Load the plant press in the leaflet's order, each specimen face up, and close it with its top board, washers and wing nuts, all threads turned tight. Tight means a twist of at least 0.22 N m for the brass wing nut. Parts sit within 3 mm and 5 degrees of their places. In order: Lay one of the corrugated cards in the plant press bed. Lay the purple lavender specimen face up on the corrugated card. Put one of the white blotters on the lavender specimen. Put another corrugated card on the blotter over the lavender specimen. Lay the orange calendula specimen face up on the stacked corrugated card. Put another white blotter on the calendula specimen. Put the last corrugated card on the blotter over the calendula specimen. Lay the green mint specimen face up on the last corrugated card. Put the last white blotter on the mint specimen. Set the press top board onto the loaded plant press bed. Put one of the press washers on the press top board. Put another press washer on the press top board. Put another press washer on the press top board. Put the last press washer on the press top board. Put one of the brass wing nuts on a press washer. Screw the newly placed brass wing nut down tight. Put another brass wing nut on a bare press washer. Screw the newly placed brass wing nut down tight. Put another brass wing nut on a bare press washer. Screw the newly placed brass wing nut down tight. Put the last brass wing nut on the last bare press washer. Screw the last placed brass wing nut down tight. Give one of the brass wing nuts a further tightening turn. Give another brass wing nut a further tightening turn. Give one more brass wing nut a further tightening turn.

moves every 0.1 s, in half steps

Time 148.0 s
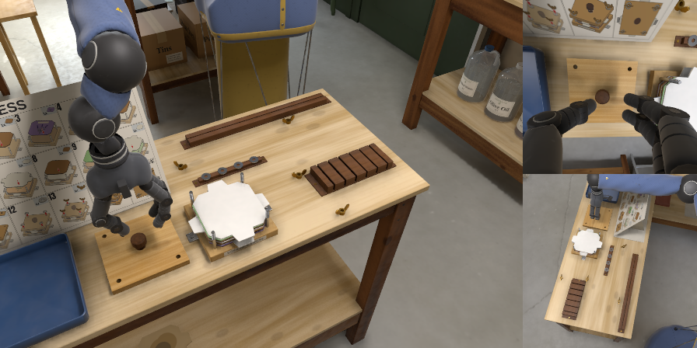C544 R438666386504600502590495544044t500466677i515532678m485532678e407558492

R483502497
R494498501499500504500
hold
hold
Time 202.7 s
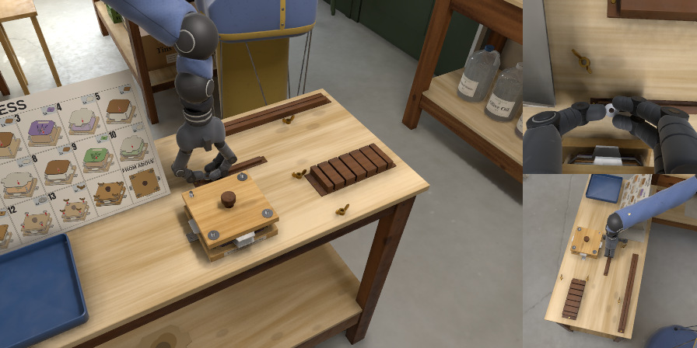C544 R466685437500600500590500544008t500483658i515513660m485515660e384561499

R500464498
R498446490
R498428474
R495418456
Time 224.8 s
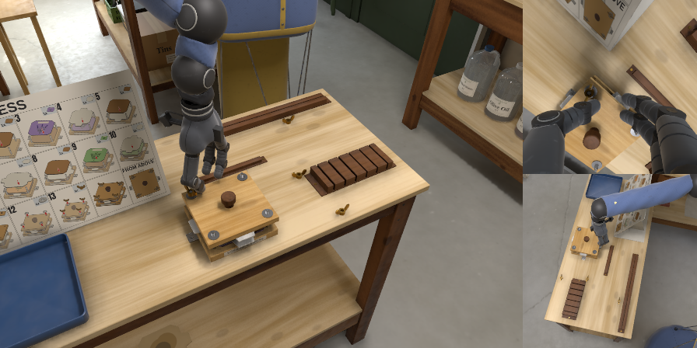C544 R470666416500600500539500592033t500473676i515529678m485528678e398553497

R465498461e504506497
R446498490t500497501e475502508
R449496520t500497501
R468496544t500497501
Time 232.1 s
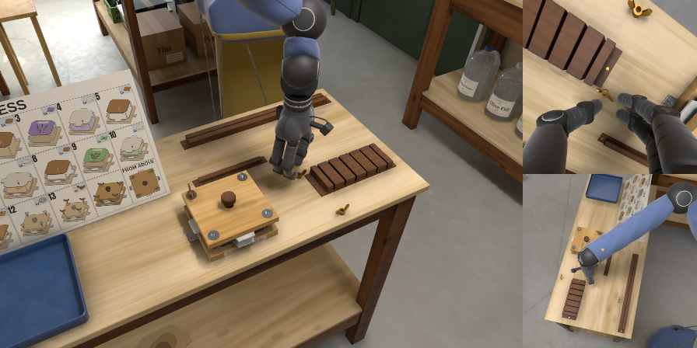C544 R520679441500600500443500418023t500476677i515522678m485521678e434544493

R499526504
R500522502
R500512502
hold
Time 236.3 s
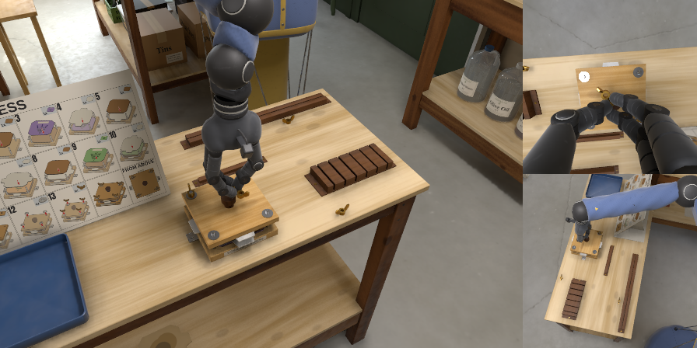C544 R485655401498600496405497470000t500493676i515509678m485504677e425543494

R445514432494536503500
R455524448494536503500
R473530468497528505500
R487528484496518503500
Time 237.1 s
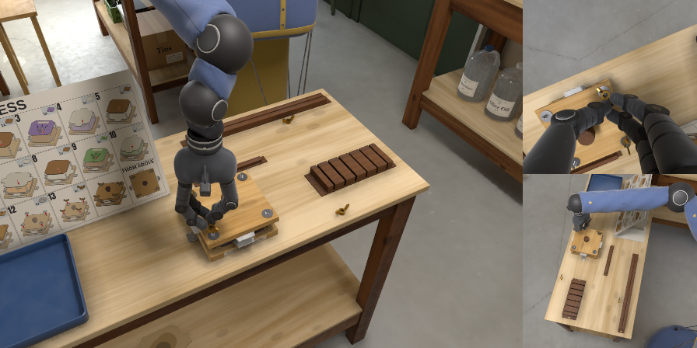C544 R474663388494600494400494498000t500493676i515509678m485504677e428553490

hold
hold
hold
R502498502500500498500
R504502501501500496500
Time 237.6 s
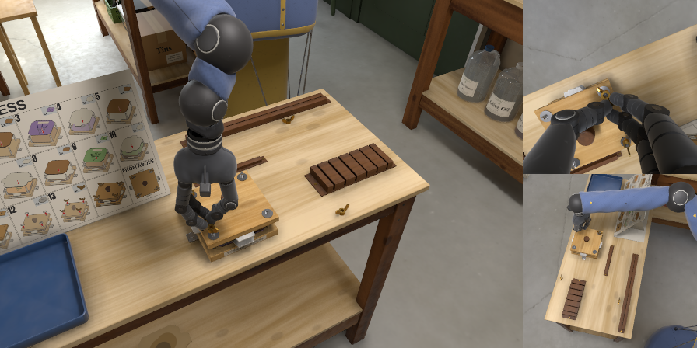C544 R474664388495600494400494498000t500493676i515509678m485504677e427553490

R502504502
R501508504
R501508504
R501506504
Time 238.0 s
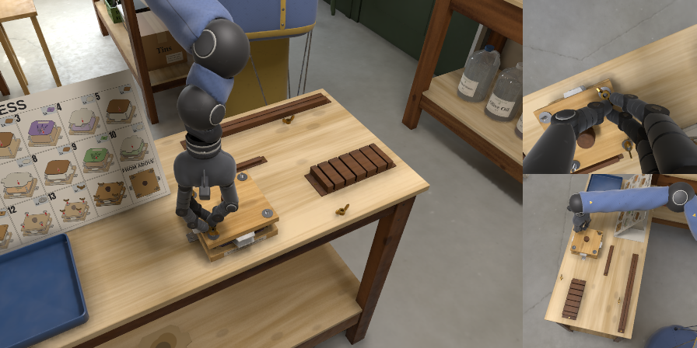C544 R474666388496600494400496497000t500493676i515509678m485504677e426554489

R503502504500510498500
R505500505500524498500
R507500505500534500500
R509500505500538502500
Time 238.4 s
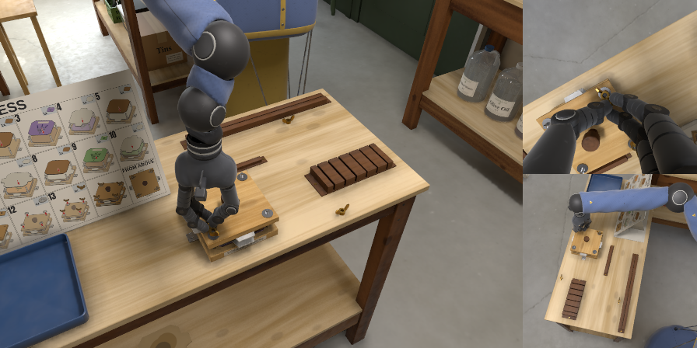C544 R474666388496600495401497512000t500493676i515508678m485504677e426556489

R511498504500540500500
R509498505500540500500
R507498503500530500500
R505498503500514502500
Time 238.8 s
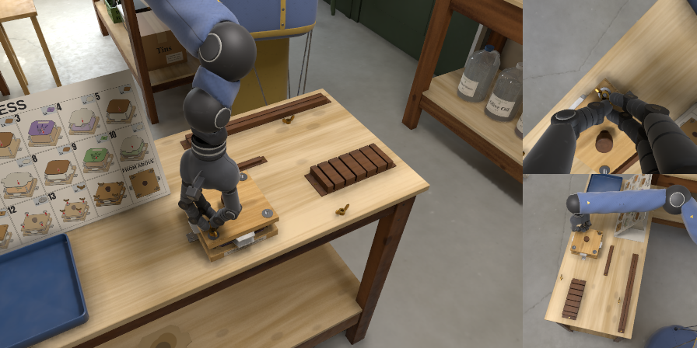C544 R476666388495600496407497537000t500493676i515508678m485504677e428559488

hold
hold
R502498502500500500500t500504499i500496499m500497499
R500498502500500498500t500499500i500499500m500499500
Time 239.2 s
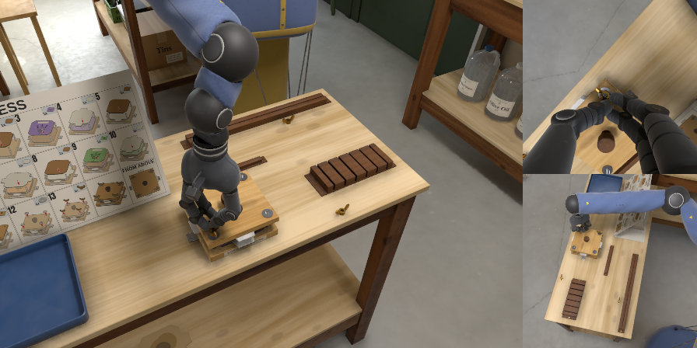C544 R476666388494600496408496538000t500493676i515509678m485505678e429559487

R500498500501500496500t500498500i500501500m500501500
R498496500503500495500t500497500i500503500m500503500
R498496498503500495500t500496500i500504500m500504500
R498494498503500495500t500491500i500509500m500510500
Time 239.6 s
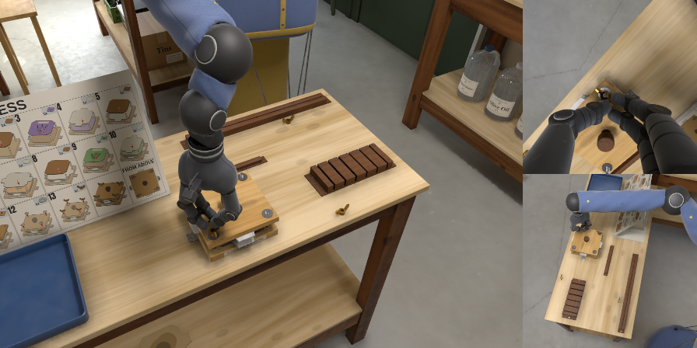C544 R476666388498600499408498538000t500491675i515512678m485508678e428560487

R498494498503500495500t500480500i500516500m500517500
R498494498501500496500t500474500i500516500m500519500
Rt500478500i500510500
Rt500494500
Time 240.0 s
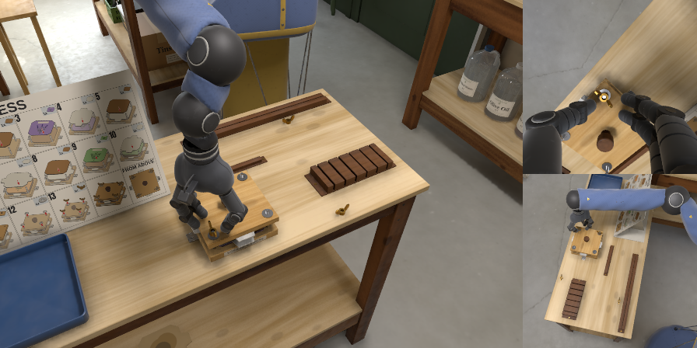C544 R475666387500600500408500538041t500464676i515528678m485527678e427560487

Rt500504501
hold
hold
hold
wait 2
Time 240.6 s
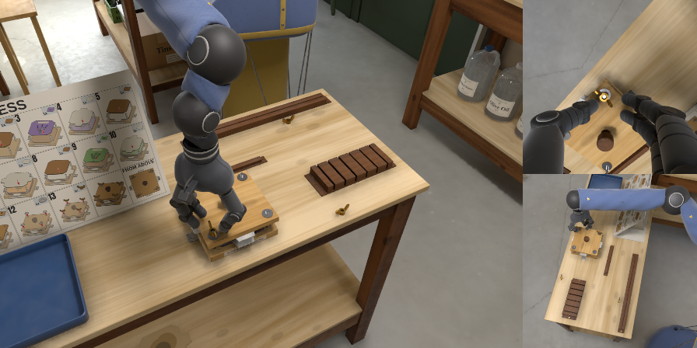C544 R475666387500600500408500538036t500470677i515528678m485528678e427560487

R493496479
R483498460
R468500465
R449500488
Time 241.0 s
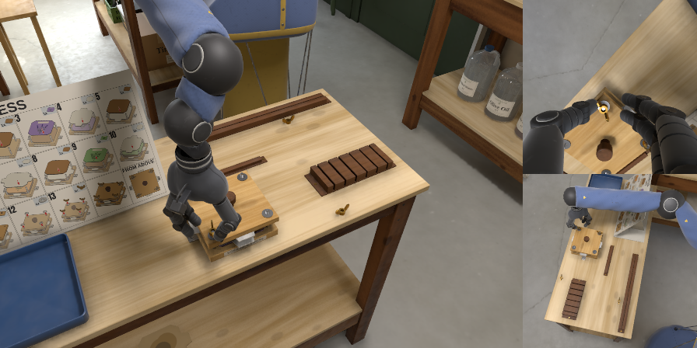C544 R472666381500600500408500538037t500468677i515528678m485528678e433563486

R449496520
R463494546t500503499
R495496558t500504499
R527496552t500504499
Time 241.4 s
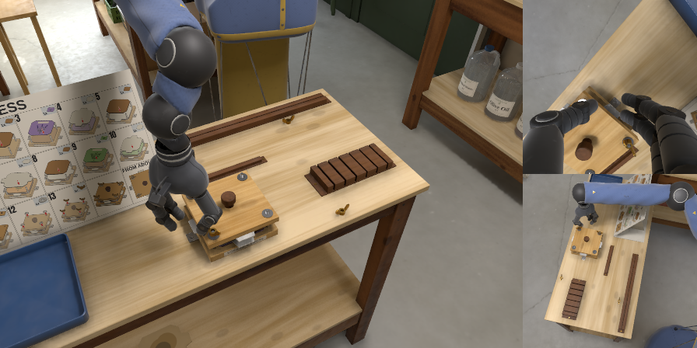C544 R464666386500600499408500539037t500469677i515528678m485528678e419560489

R553498530
R559500503
R549500474
R525500455t500496501
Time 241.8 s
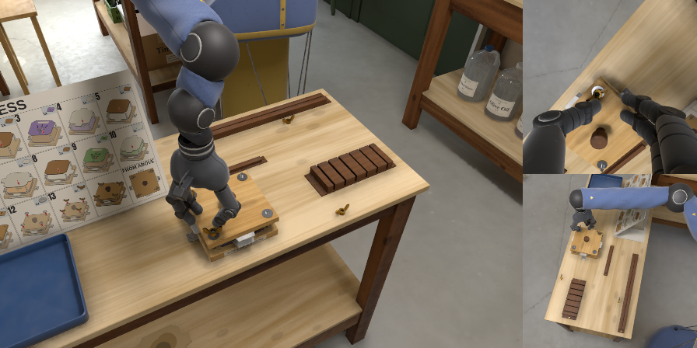C544 R474666389500600500408500538031t500474675i515528678m485528678e425560487

R490498453t500495501
R464498463t500495501
R446496492
R449496520
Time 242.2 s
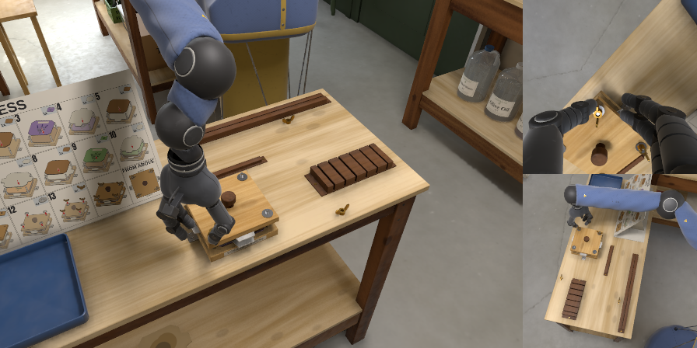C544 R468666381500600500408500538039t500467677i515528678m485528678e430563486

R469494545t500502500
R497496557t500504500
R531498552t500505499e483490505
R554498532
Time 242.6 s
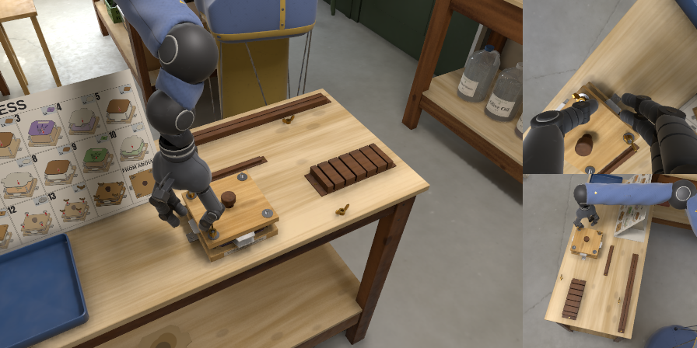C544 R466666390500600499408501539035t500471677i515528678m485529678e418559489

R559498501
R548500472
R521502454t500496501
R492500451t500495502
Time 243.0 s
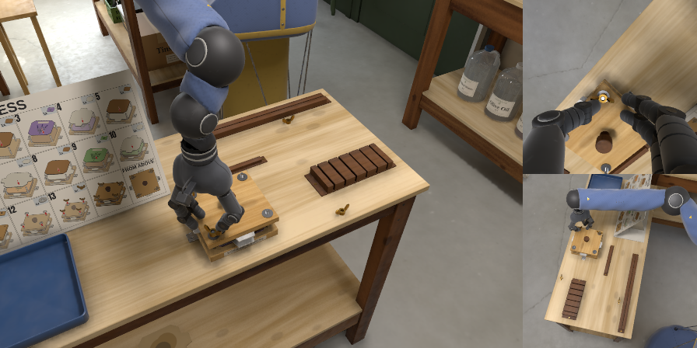C544 R474666387500600500408500538032t500473676i515528678m485529678e430561486

R462498468
R446496492
R451494526
R469494549
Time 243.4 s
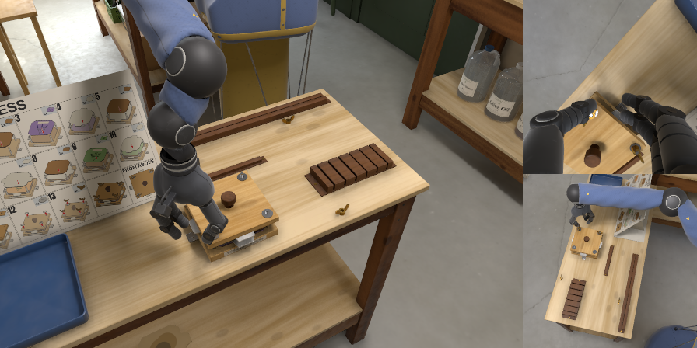C544 R465666383500600500408500538039t500466678i515528678m485529678e426562487

R501496557t500504499
R533498552
R555498526t500503499
R561500498
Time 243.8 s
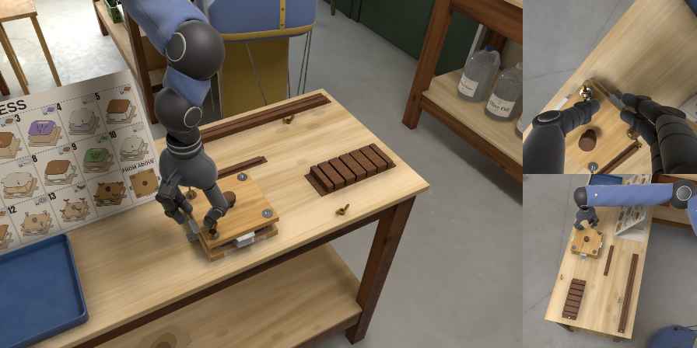C544 R469666391500600499408500539033t500473676i515528678m485529678e419559489

R546502470t500497500
R521500452t500495501
R487498454t500495501
R462498468t500496501
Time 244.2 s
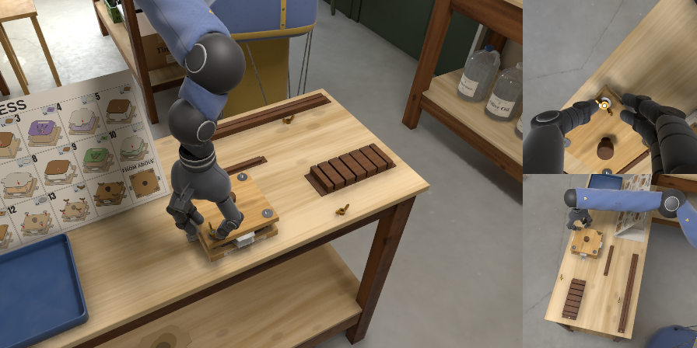C544 R473667383500600500407500538036t500469677i515528678m485529678e432563486

R447496498
R452494528t500501500
R473494549t500503499
R503498558t500505499
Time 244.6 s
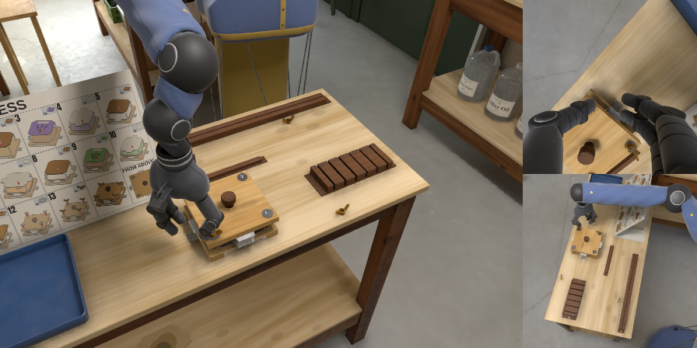C544 R464667385500600499408500539039t500466677i515528678m485529678e421561488

R536498549
R555498526t500503499
R558498493
R545500466t500497501
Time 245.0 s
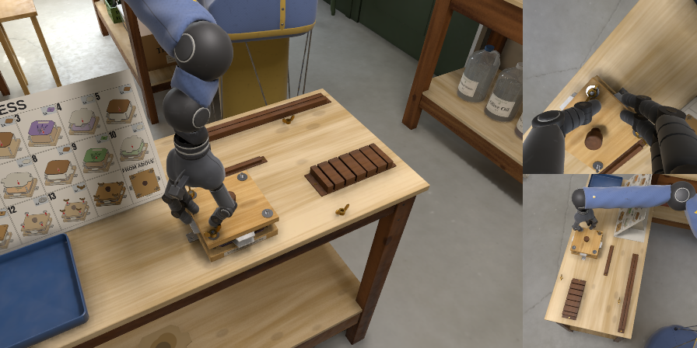C544 R472667390500600499408500539031t500474675i515528678m485529678e422560488

R517500453
R487500454t500495502
R457498472t500497501
R448496494t500499500
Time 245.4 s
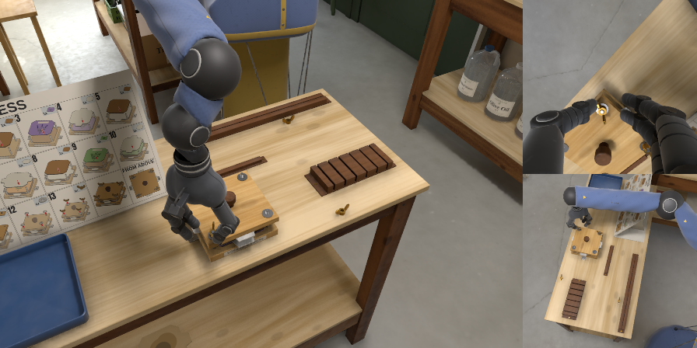C544 R471667381500600500408500538038t500468677i515528678m485529678e432564485

R461494506
hold
R503496506t500503499
Rt500504499
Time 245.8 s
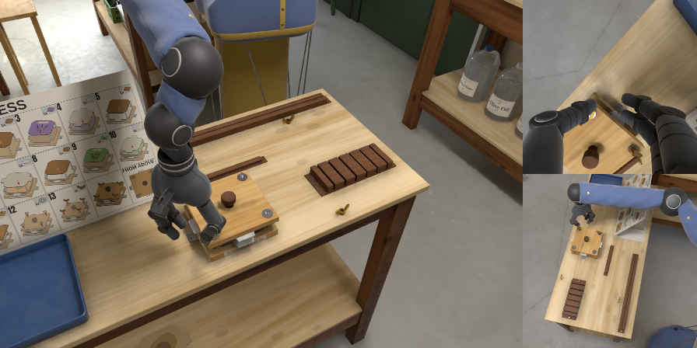C544 R466667381500600500408500538039t500467677i515528678m485529678e428564486

Rt500502499i500496500m500496500
R503492504t500501500i500495500
R502484502500502500500i500495500m500496500
R508472501500506500500i500499500m500501500
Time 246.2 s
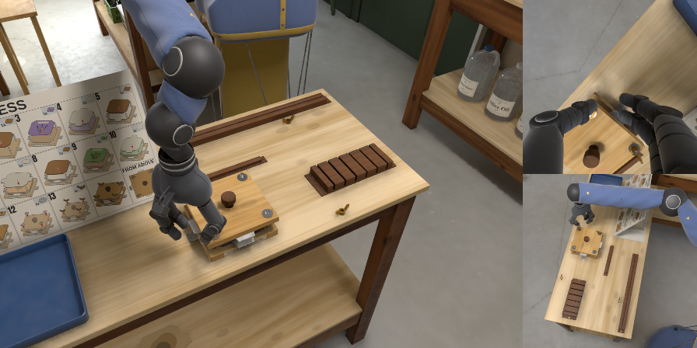C544 R466666381500600500408500539034t500468677i515524678m485525678e428563486

R515464504500512500500t500504499i500499499m500499500
R530458509500522500500t500508498i500495499m500495499
R546458519500534500500t500511497i500493498m500492498
R567468528500542500500t500503501i500500501m500498501e540488500
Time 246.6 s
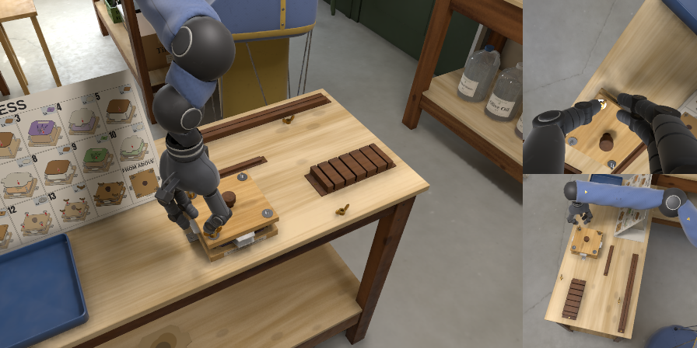C544 R471658382501600499415501553022t500476675i515520677m485521677e431560487

R583478537500546502500t500498501i500501501m500502501e545484503
R598488541500544502500t500501500i500499500m500499500e551484504
R602496542500540500500t500501500i500501500m500501500e551492502
R606504544500536498500t500501501e548506496
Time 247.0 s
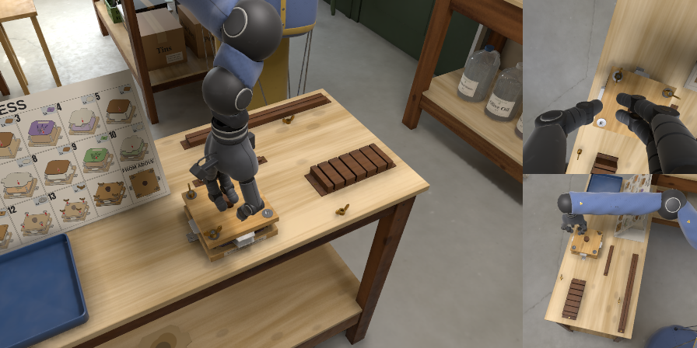C544 R487656388500600500433500574021t500477676i515520677m485521678e439555488

R607506546500536498500e554506495
R602510542500534500500e559506499
R604512544500534500500e561512498
R604518544500532498500
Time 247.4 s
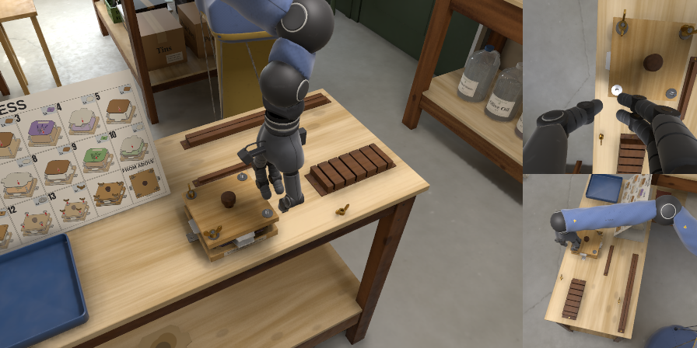C544 R512658398499600500456500590022t500477677i515521678m485522678e449555488

R602524544500534498500e560522496
R600528541500534500500e569520501
R602528542500534500500e571526501
R598534541500538498500
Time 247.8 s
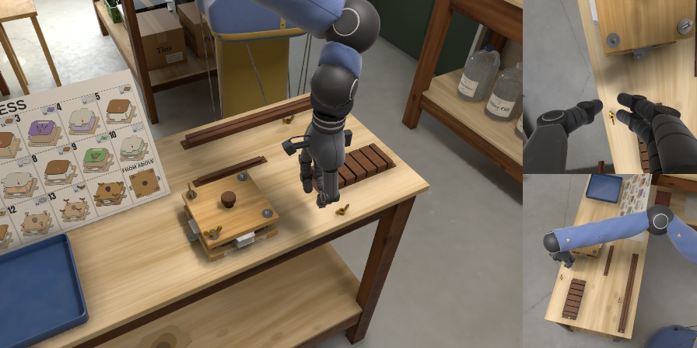C544 R533664406499600500480500598022t500477677i515521678m485522678e461558488

R589538538500542498500
R574542533500544500500e559538501
R559538525500542500500e553528504
R537530518500532500500
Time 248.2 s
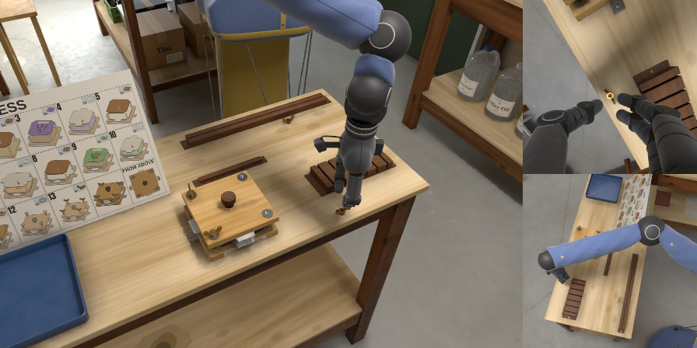C544 R549673412500600500510500599022t500477677i515521678m485522678e471564488

R522520511500522498500
hold
R501500504
R501498504500500500500
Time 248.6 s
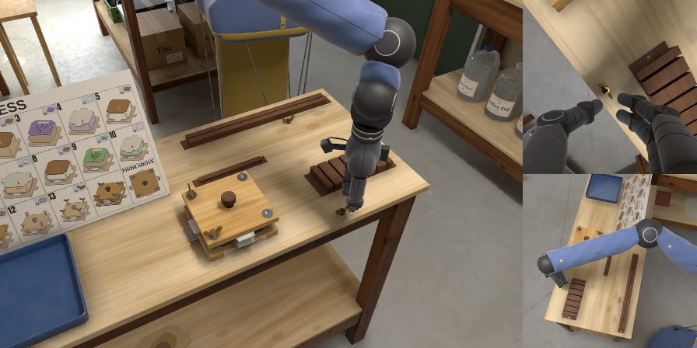C544 R552676413500600500520500598022t500477677i515521678m485522678e472567487

hold
hold
hold
R500506502
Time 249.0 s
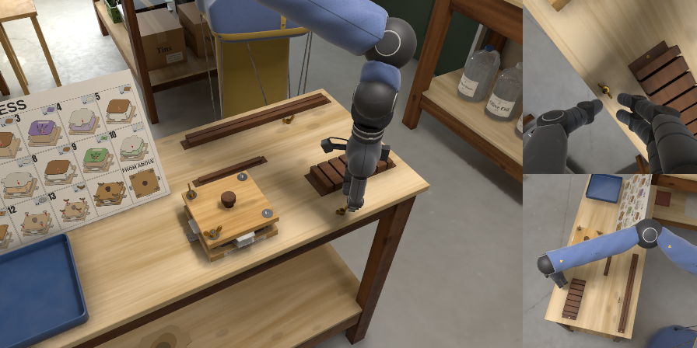C544 R552676413500600500520500598022t500477677i515521678m485522678e473567487

R501516504
R501526504
R502526502
R502520502
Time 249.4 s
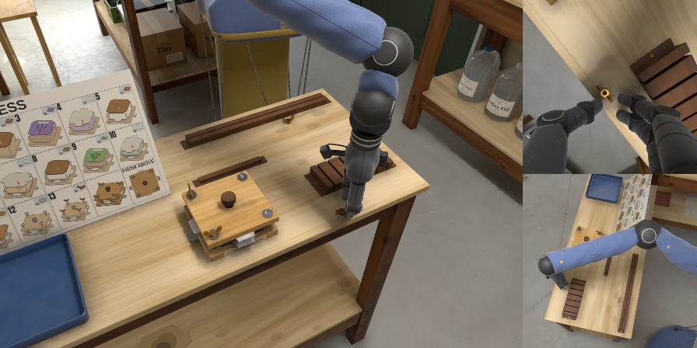C544 R552681413500600500520500598022t500477677i515521678m485522678e473570487

R503512504
R501504504498500500500
hold
hold
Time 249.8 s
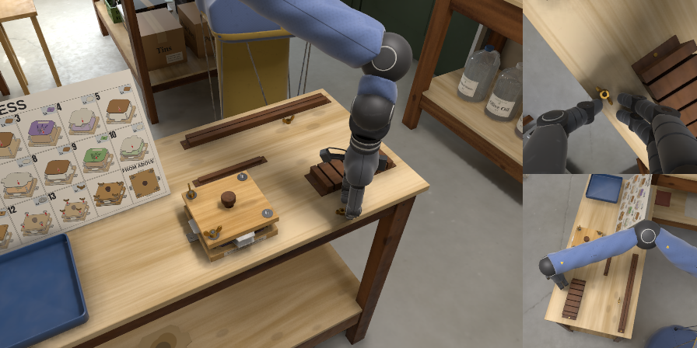C544 R552683413500600500520500598022t500477677i515521678m485522678e472571486

hold
Rt500504500i500497500m500497500
Rt500505500i500496500m500496500
Rt500505500i500496500m500496500
Rt500505500i500496500m500496500
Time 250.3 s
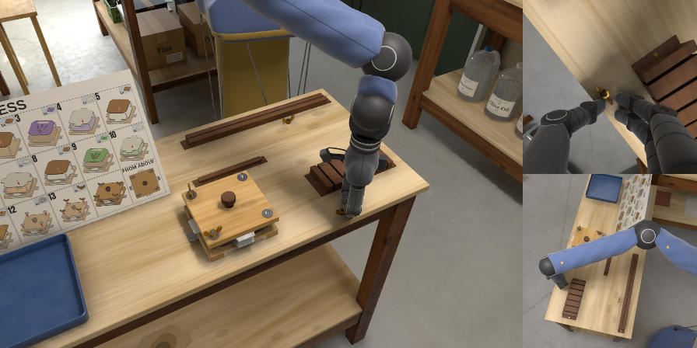C544 R552683413500600500520500598013t500482677i515518678m485518678e472571486

Rt500505500i500496500m500496500
Rt500505500i500496500m500496500
Rt500505500i500496500m500496500
Rt500505500i500496500m500496500
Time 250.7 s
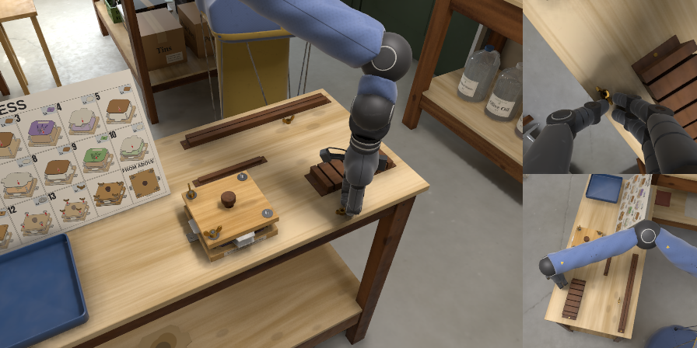C544 R552683413500600500520500598002t500488677i515513678m485513678e472571486

Rt500505500i500496500m500496500
Rt500503500i500496500m500496500
Ri500496500m500495500
Rt500502499i500499500m500499500
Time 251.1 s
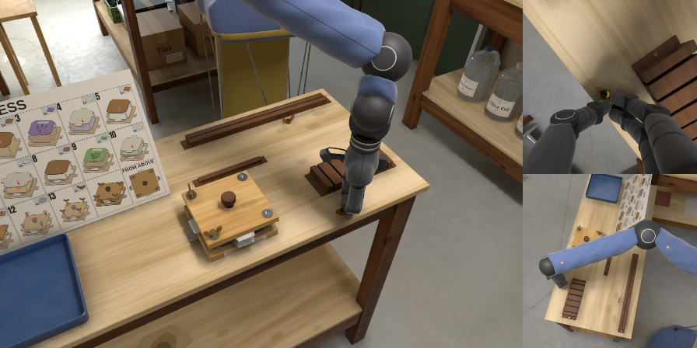C544 R552683413500600500520500598000t500491677i515510678m485508678e472571486

Rt500506497i500497498m500498498
Rt500509496i500494497m500496498
Rt500509496i500493497m500496498
Ri500493497m500496498
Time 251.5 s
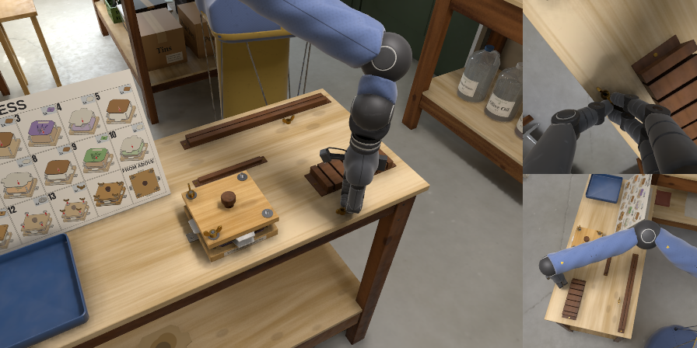C544 R552683413500600500520500598000t500494676i515510678m485507677e472571486

Ri500492497
R500494502
R500488502
R498476502
R494464501
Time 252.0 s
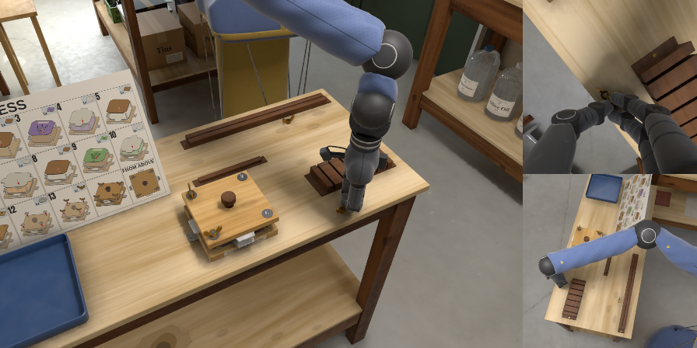C544 R552681413500600500520500598000t500494676i515510678m485507676e472570486

R481450497502498502500
R466440491
R447436484505498503500e491466509
R426436477505498503500e488452512
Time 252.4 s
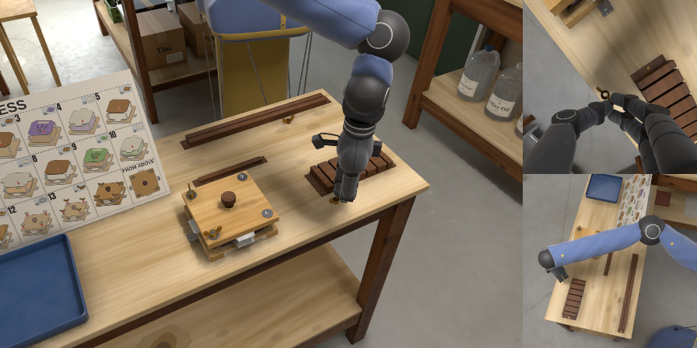C544 R545670410499600501519499598000t500494676i515510678m485507676e469563488

R413442473505498503500e482454511
R406450472503498504500
R402462469503498504500
R404474471505496503500
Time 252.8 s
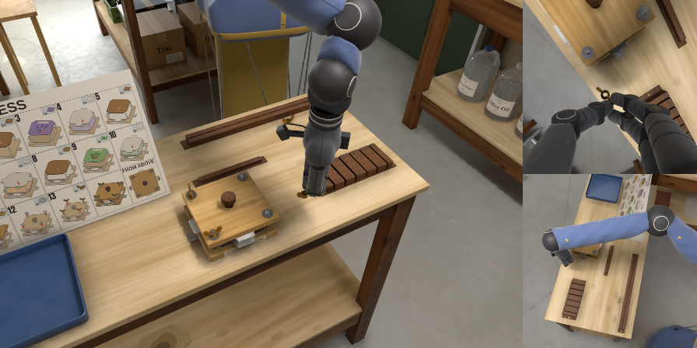C544 R526660405498600503517497598000t500494676i515510678m485507676e461554489

R413490473505496503500
R430502479505498503500
R453516487503498504500
R475520494
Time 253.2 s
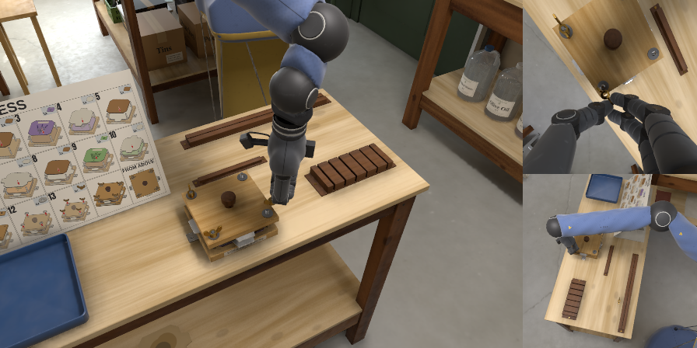C544 R510661400496600507515494599000t500494676i515510678m485507676e456555488

R490516500
R498510502
R503504504500500502500
hold
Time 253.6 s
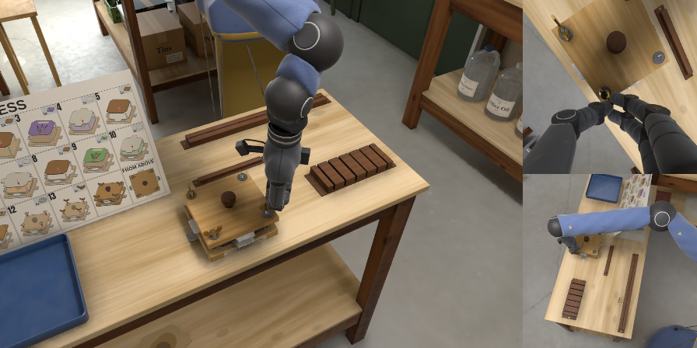C544 R509664399495600507515494599000t500494676i515510678m485507676e456556488

hold
R501496504
hold
hold
Rt500506498i500491496
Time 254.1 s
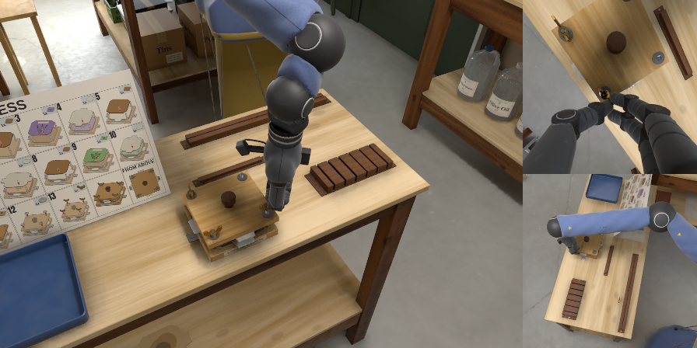C544 R509664399495600507515494599000t500494676i515510678m485507676e456556488

hold
hold
R500500502500500502500
R500502502
